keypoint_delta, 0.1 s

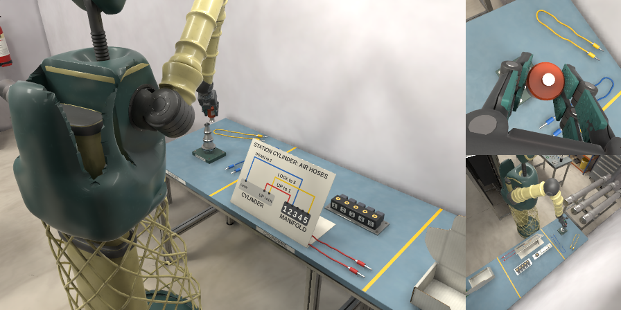R -131 820 1847, 8 80 59, 99 -2 -10, 39. Base. Camera 1099, -2 50 86, 100 3 0

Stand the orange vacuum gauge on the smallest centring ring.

R481512494505500497483501503 B500500500
